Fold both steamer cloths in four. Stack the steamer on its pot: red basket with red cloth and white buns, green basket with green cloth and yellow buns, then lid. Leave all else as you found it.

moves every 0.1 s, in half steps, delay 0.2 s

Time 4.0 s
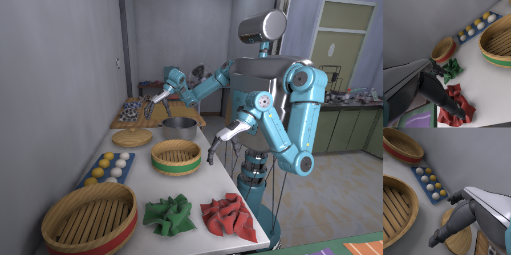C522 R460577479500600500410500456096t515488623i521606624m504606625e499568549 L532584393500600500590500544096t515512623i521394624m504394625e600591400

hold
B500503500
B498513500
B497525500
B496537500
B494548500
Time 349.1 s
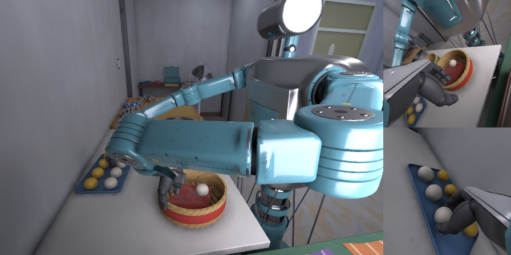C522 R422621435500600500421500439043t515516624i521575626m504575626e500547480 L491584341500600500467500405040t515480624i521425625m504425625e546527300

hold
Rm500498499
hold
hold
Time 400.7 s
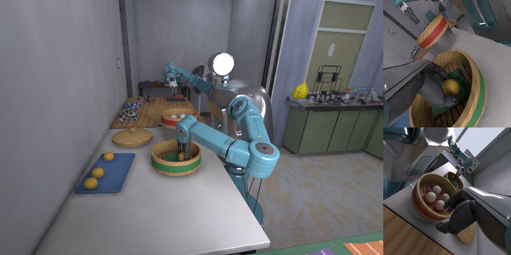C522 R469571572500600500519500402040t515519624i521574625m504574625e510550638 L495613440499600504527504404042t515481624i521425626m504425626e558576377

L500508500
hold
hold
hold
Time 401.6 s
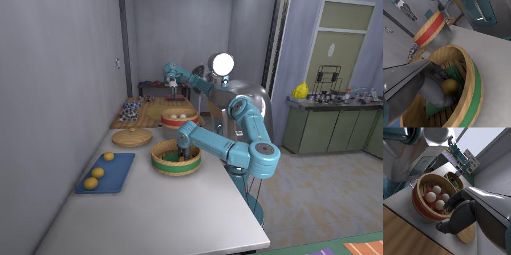C522 R469571572500600500519500402040t515519624i521574625m504574625e510550638 L495618440499600503527504404044t515482624i521424626m504424626e559577377

hold
hold
hold
L500486500
L498464499
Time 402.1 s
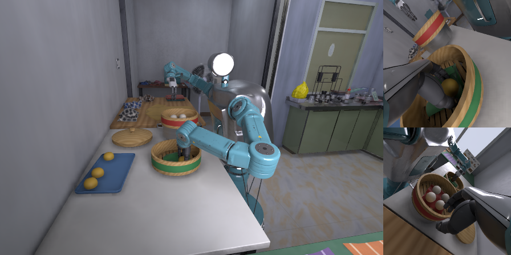C522 R469571572500600500519500402040t515519624i521574625m504574625e510550638 L495618440499600503527504404056t515489625i521418626m504418626e559577377

L498448499
L496446498
L490452498500496500500
L480458496500492500500
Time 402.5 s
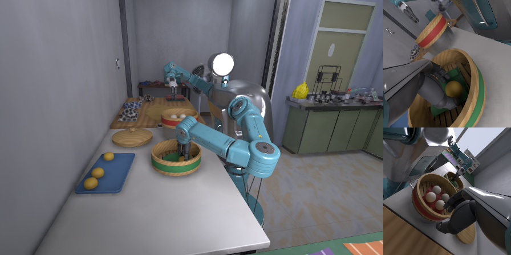C522 R469571572500600500519500402040t515519624i521574625m504574625e510550638 L495611440499600503527504404057t515489625i521418626m504418626e558575377

L463464490500486500500
L442466483500478500500
L425472481500472500500
L417482479500468500500
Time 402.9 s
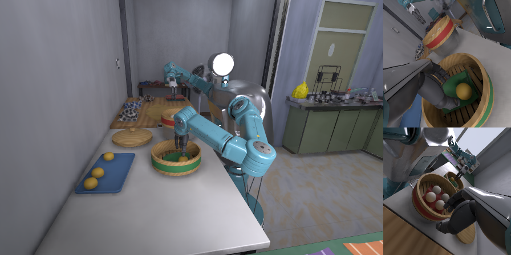C522 R470571572500600500519500402040t515519624i521574625m504574625e510550638 L490602439499600503532504405057t515489625i521418626m504418626e553576377

L414490478500466500500
L411496474499464502500
L409500474499464502500
L405502474499464502500
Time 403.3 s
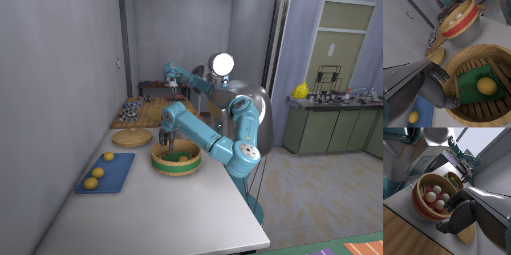C522 R469571572500600500519500402040t515519624i521574625m504574625e510550638 L474598435499600503552504415057t515489625i521418626m504418626e542579380

L400502474499462502500
L398502473499460502500
L401502472499460502500e446492529
L401502472499462502500e445488531
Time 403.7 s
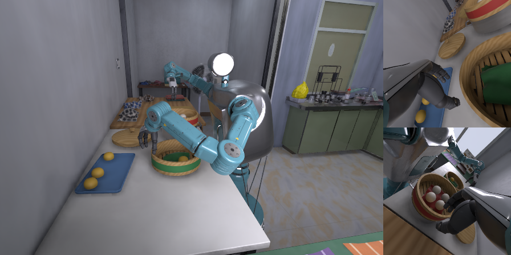C522 R469571572500600500519500402040t515519624i521574625m504574625e510550638 L454598430498600503572503431057t515489625i521418626m504418626e531580385

L405502474498462504500
L406506475497464503500
L409510474497464501500
L409516474499464502500
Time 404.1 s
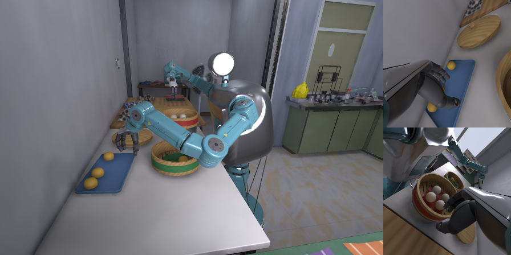C522 R470571572500600500519500402040t515519624i521574625m504574625e510550638 L434598424498600502588503453057t515489625i521418626m504418626e519579392

L413526475499466502500
L420536478498470504500
L434540482498474504500
L452540486497480501500
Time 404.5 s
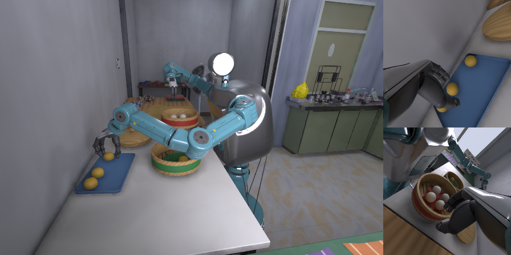C522 R469571572500600500519500402040t515519624i521574625m504574625e510550638 L416601419498600501597503476057t515489625i521418626m504418626e507576402

L470544489497488501500
L483548495499494502500
L491552496499496502500
L494554498
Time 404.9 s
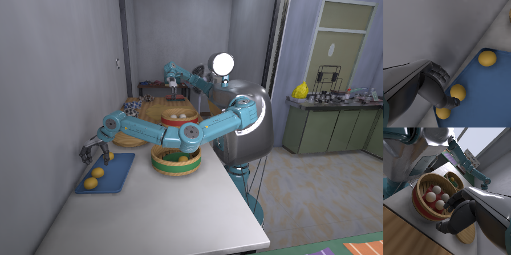C522 R469571572500600500519500402040t515519624i521574625m504574625e510550638 L405610417497600500599503490057t515489625i521418626m504418626e501575410

L496544498
hold
L500506500
hold
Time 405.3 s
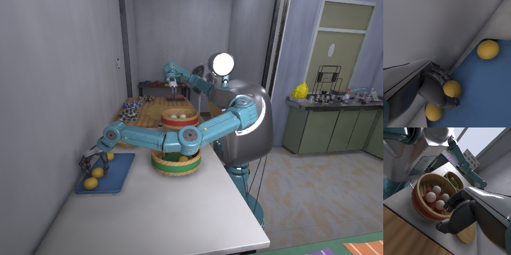C522 R469571572500600500519500402040t515519624i521574625m504574625e510550638 L404620416497600500600503492057t515489625i521418626m504418626e501579412

hold
Lt501496500i500503500m500503500
Lt501494500i500505500m500505500
Li500505500m500505500
Lt500495500i500505500m500505500
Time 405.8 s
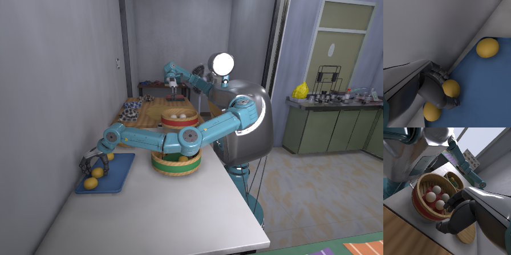C522 R469571572500600500519500402040t515519624i521574625m504574625e510550638 L404621416496600500600504492056t515489625i521418626m504418626e501580412

Lt500496500i500506500m500506500
Lt500496500i500506500m500505500
Lt500500499i500501500m500501500
Lt500496499i500501499
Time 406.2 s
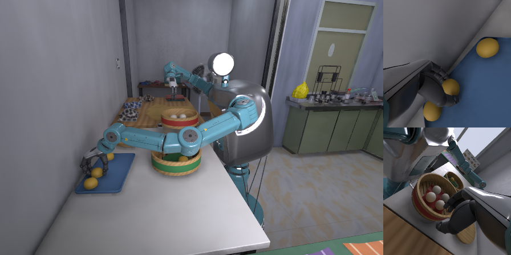C522 R469571572500600500519500402040t515519624i521574625m504574625e510550638 L404621416496600500600504492044t515483625i521424626m504424626e501580412

hold
Lt500495500i500503500m500502500
Lm500502499
hold
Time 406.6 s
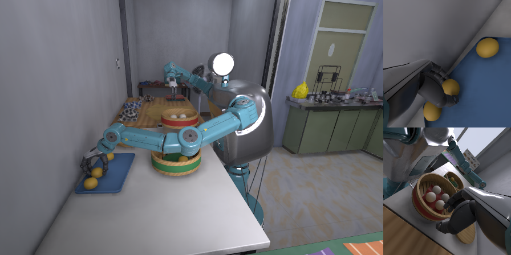C522 R469571572500600500519500402040t515519624i521574625m504574625e510550638 L404621416496600500600504492043t515483624i521425625m504425626e501580412

hold
L502476501
L504452502
L508440501500502500500
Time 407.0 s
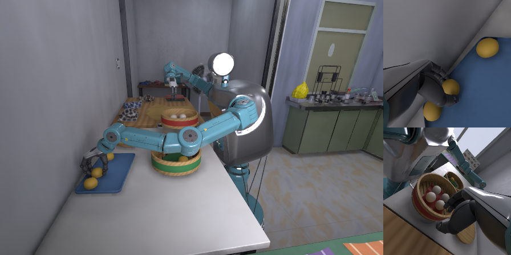C522 R469571572500600500519500402040t515519624i521574625m504574625e510550638 L404621416496600500600504492041t515482625i521426626m504426625e501580412

L516444503500504500500
L531446509500506500500e521486466
L548444514500510500500
L569448521500516500500
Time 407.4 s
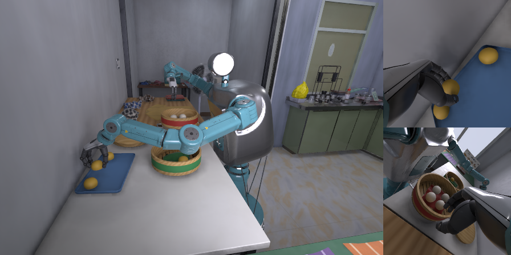C522 R469571572500600500519500402040t515519624i521574625m504574625e510550638 L405610416496600500600504491041t515482625i521426626m504426625e501577410

L584456523501518498500
L592472525501520498500
L597486527501522498500
L603494529501524498500
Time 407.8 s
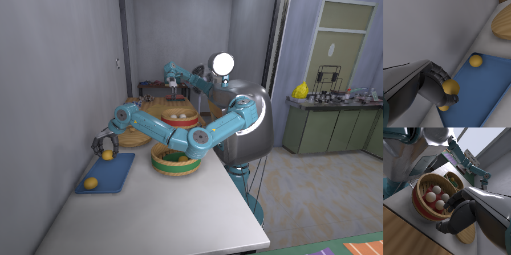C522 R469571572500600500519500402040t515519624i521574625m504574625e510550638 L418600420496600500598504481040t515481625i521426626m504426625e510576399

L608496532501524498500
L612498533502524496500t500496499i500503499m500502500
L614498534502526496500e576494456
L608498532503524499500
